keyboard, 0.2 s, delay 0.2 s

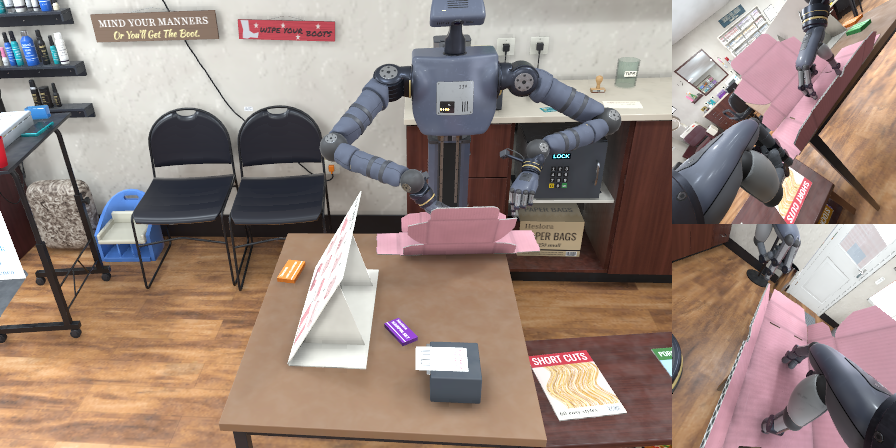R 284 1012 1651, 1 100 -2, 95 -1 -31, 85, tips 15 -4 124, 23 96 125, 7 94 124, -10 40 66, -22 39 60. L 515 980 1726, -14 97 -22, 51 26 82, 0, tips 21 -44 80, 18 -48 125, 6 -44 75, -10 -40 66, -22 -39 60. Base. Camera 1828, -3 49 87, 100 6 0

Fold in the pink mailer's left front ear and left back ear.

R> middle -1 1 0 L> a18 f3 w2 k1 q8
